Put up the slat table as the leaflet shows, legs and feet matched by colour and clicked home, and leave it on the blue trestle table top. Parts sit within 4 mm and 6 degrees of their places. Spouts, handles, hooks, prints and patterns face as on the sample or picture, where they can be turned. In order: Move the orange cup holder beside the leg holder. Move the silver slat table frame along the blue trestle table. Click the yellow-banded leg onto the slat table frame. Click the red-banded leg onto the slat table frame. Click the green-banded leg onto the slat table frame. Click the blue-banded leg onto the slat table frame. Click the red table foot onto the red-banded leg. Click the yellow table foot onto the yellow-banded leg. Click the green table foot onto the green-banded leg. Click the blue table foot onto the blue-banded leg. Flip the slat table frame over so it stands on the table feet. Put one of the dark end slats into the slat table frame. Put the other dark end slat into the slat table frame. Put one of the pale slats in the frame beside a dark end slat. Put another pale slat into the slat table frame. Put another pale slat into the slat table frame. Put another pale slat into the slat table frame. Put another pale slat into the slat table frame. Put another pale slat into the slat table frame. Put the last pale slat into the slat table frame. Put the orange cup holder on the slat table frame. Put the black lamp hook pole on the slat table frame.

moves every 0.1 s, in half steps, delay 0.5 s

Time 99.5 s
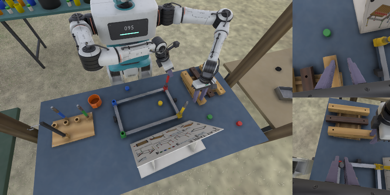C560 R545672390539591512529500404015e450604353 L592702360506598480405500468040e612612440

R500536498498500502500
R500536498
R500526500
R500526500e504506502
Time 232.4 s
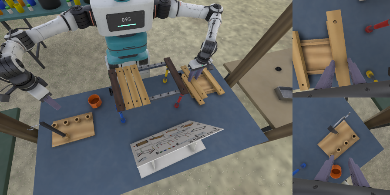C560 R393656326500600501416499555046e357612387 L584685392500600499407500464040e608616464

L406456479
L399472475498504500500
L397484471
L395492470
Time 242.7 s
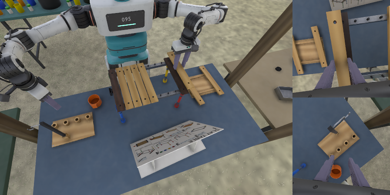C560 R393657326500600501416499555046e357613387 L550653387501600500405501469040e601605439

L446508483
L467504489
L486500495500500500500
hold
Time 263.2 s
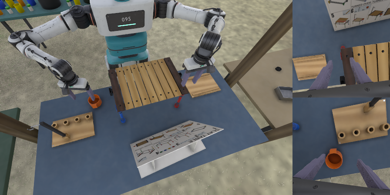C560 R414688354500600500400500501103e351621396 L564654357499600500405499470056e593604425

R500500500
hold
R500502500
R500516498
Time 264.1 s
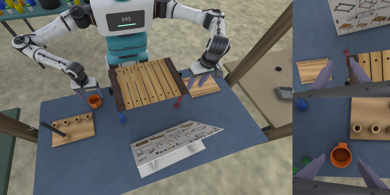C560 R419700362500600500402500482103e352625395 L569654353500600499405500470056e591604423

R500514500
hold
hold
hold
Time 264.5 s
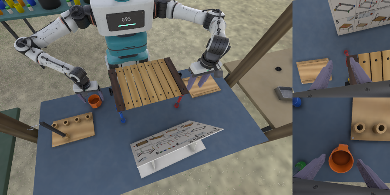C560 R419709362500600500402500482103e353628394 L569654353500600499405500470056e591604423

R500500500500500500466
hold
hold
hold
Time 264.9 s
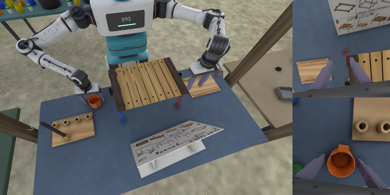C560 R420713362500600500402500482103e354629394 L569654353500600499405500470056e591604423

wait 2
R500492500
R500482500
R500464498500496500500
R495442494500488500500e492472501
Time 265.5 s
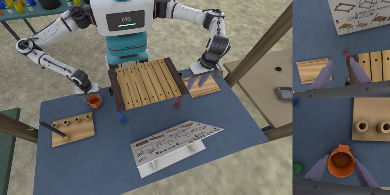C560 R419713362500600500402500482076e354630394 L569654353500600499405500470056e591604423

R489422489500480500500
R482410480502474500500 L500500500
R473408470502472500500
R466410463500472500500
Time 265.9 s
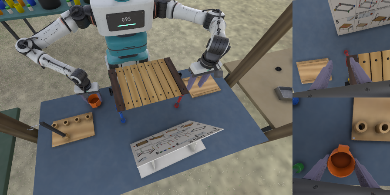C560 R420710362500600500402500482076e353629394 L569654353500600500405500470056e591604423

R462416457500472500500
R460424456500472502500
R464440461500478502500
R473458470500484500500
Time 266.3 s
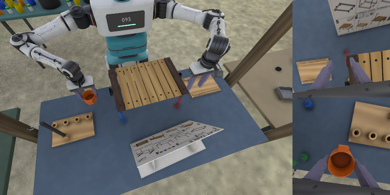C560 R417692358500600500406500466076e351623395 L569654353500600499405500470056e591604423

R484476481498490500500
R493490493
hold
hold
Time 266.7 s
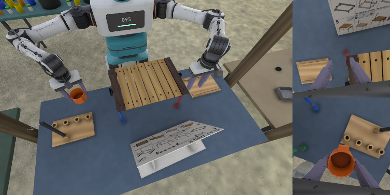C560 R408675349500600501415500447076e350618396 L569654353500600499405500470056e591604423

hold
hold
B501500501
B507500511
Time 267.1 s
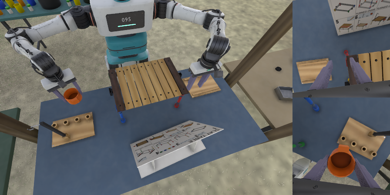C560 R405670346500600500418500442076e350617396 L569654353500600499405500470056e591604423

B517500529
R504500498 L504504500 B526501544
R506502495 B530502550
B527501545
B518500531
R496498502
R494498503 L496496500
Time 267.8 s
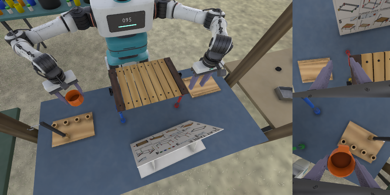C560 R410670341501600499420500439076e354617388 L574653354500600499406500466056e593604424

L496496500
hold
R502500500
hold
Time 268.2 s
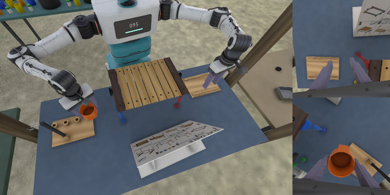C560 R432670323499600500429500429076e369617362 L592654358500600500411499454056e602605431

hold
hold
R503494506500492500500
R507488513500484500500
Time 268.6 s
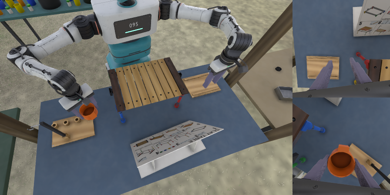C560 R431670323500600500429500430076e369617363 L591654358500600499411500454056e601604431

R510480523500474500500
R515476529500466500500
R515476531500464500500
R517476531502464500500
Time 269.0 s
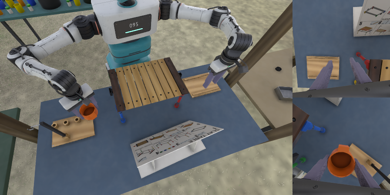C560 R431670324500600500430500429076e369617363 L591654358500600499411500454056e601604431

R517476533502464500500
R515476533500464500500
R515476533500464500500
R517478533500464500500
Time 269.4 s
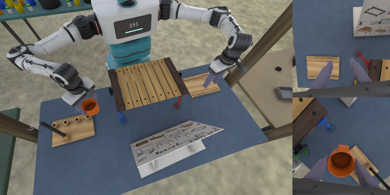C560 R434666329500600499446500416076e369616363 L591654358500600499411500454056e601604431

R517482535502462500500
R517484535502462500500
R517488537500464500500
R517496537500464500500
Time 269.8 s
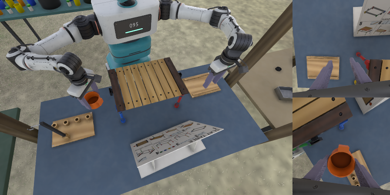C560 R437660336500600499472500404076e370615362 L591654358500600500411500454056e601604431

R515510529500466500500
R512522521502470500500
R507524511502476500500
R502518504500484500500
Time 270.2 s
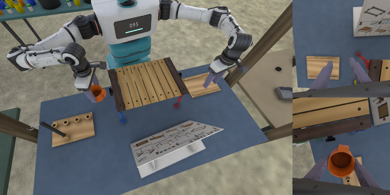C560 R441656343500600500500500400076e372614360 L591654358500600500411500454056e601604431

hold
R500502500500498500500
R500500500
hold
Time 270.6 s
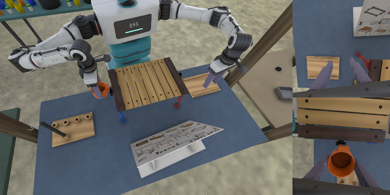C560 R444659349500600500524500403076e374615359 L591654358500600499411500454056e601604431

R500502500
R498510502e492496505
R498518504
R500520504
R500520502
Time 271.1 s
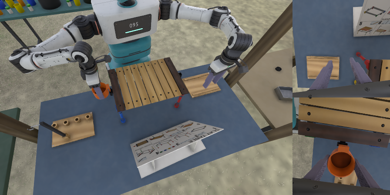C560 R444661349500600500530500405076e373616359 L591654358500600499411500454056e601604431

hold
hold
R500500500
hold
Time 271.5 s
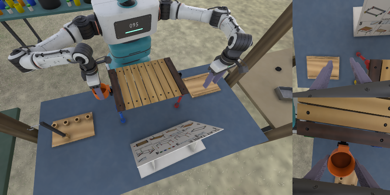C560 R444664350500600500530500404076e373615360 L591654358500600499411500454056e601605431

R500502500
R500514500
R500524500
R500522500
R500516500500500500515
hold
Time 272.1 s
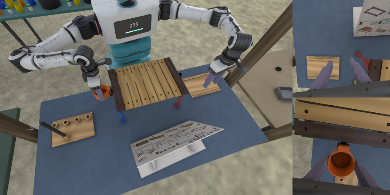C560 R444666350500600500530500404076e372616360 L591654358500600499411500454056e601605431

R500502500
hold
hold
hold
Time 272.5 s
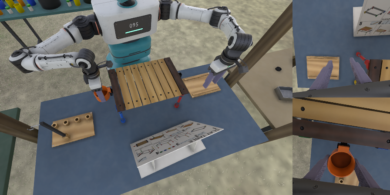C560 R444670350500600500530500404076e372617360 L591654358500600499411500454056e601605431

hold
hold
R500488500
R500474500
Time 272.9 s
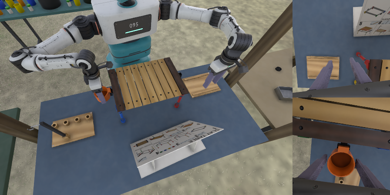C560 R444671350500600500530500404091e371618361 L591654358500600499411500454056e601605431

R500458500
R496448496500500498500
R474450474501500492500
R449456452505500487500
R434458440506502483500
R430460434506502481460
